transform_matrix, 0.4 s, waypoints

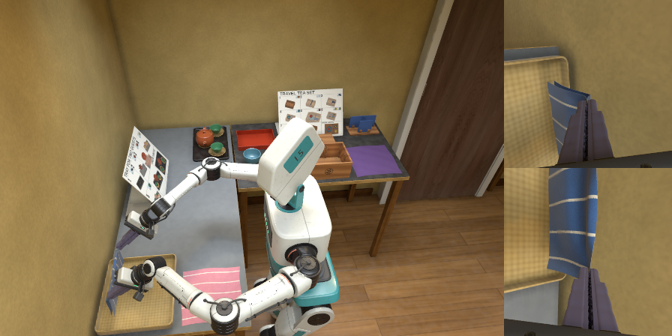R 742 -65 988, 72 11 -68, 69 -10 72, 2. L 739 157 985, 72 -8 -69, 69 11 71, 2. Base. Camera 310 938 2227, -8 -75 -65, -99 11 0
right matrix: -0.010 0.690 0.724 0.742 0.990 -0.097 0.106 -0.065 0.144 0.717 -0.682 0.988; gripper: 0.002
left matrix: -0.021 0.692 0.722 0.739 0.990 0.113 -0.079 0.157 -0.136 0.713 -0.687 0.985; gripper: 0.002
base: 0.000 0.000 0.000

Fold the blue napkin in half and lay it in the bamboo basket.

right matrix: -0.004 0.683 0.731 0.793 0.990 -0.098 0.097 -0.064 0.138 0.724 -0.676 0.950
left matrix: -0.015 0.682 0.731 0.794 0.990 0.113 -0.085 0.159 -0.141 0.723 -0.677 0.947; gripper: 0.000
